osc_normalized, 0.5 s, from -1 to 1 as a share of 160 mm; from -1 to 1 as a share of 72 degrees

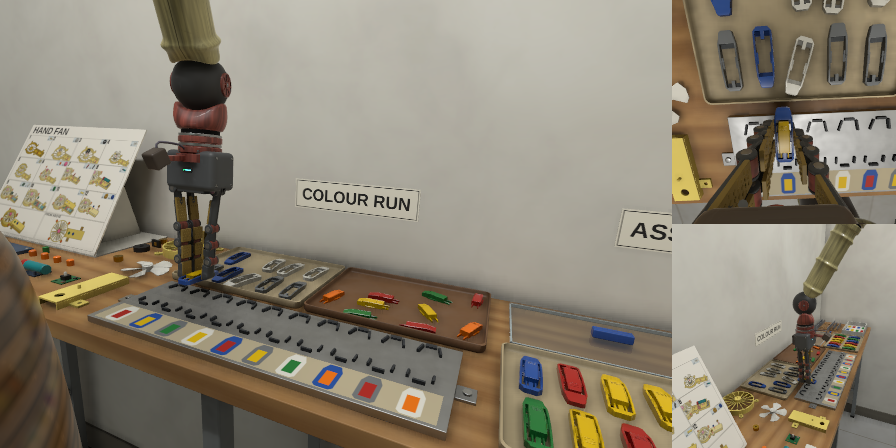R 532 167 59, -7 -1 -100, 0 -100 1, 22. Base. Camera 85 -257 267, 90 38 -22, 40 -92 4

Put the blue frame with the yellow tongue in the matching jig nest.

[-0.176, -0.018, -0.056, -0.001, 0.009, 0.001, 0.80, 0.000, 0.000, 0.000]
